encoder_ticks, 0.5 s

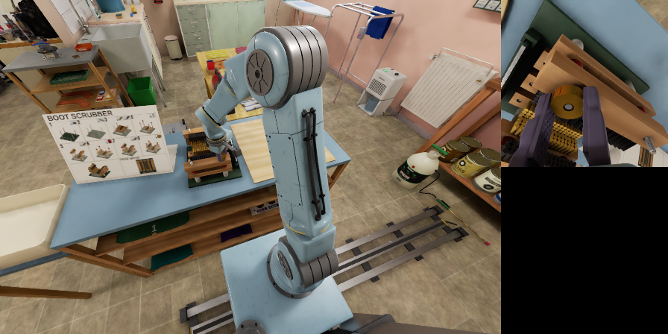R joints -4 24 16 114 -23 50 -35, 484 125 147, 0 0 -100, -74 67 0, 27. Torso joints 485. Base. Head -19 52. Camera 11 160 666, 59 -20 -78, -32 -95 0
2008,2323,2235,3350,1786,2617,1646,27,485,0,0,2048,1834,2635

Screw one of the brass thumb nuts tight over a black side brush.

1863,2332,2052,3319,1891,2620,2270,0,485,0,0,2048,1834,2635
